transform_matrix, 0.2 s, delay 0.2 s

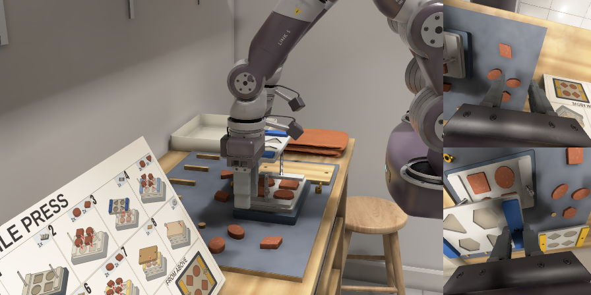R 450 42 158, 20 0 -98, 1 100 0, 25. L 399 250 133, 0 -1 -100, 0 100 -1, 47. Base. Camera 151 1191 548, 29 -91 -31, -95 -30 -1
right matrix: -0.979 0.011 0.202 0.450 0.012 1.000 0.000 0.042 -0.202 0.002 -0.979 0.158; gripper: 0.025
left matrix: -1.000 -0.001 0.002 0.399 -0.001 1.000 -0.005 0.250 -0.002 -0.005 -1.000 0.133; gripper: 0.047
base: 0.000 0.000 0.000

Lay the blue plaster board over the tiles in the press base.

right matrix: -0.980 0.008 0.199 0.408 0.008 1.000 -0.004 0.077 -0.199 -0.003 -0.980 0.151; gripper: 0.000
left matrix: -1.000 -0.001 0.003 0.399 -0.001 1.000 -0.004 0.250 -0.003 -0.004 -1.000 0.133
